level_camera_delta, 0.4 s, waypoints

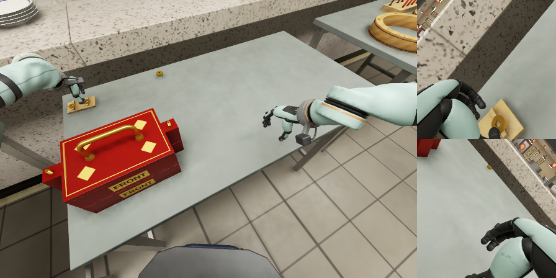R 195 405 301, 0 100 0, -50 0 87, 48, tips 13 9 105, 20 70 105, 5 69 105. L -479 437 484, 0 100 0, 39 0 -92, 21, tips 14 -16 91, 14 -62 92, 5 -37 62. Base. Camera 472, -1 83 56, 100 1 0

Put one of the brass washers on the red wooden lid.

R500500500500500500501t500500500i499500500m500500500 L499519501500499500499t500500500i500500500m500500499 B500500500
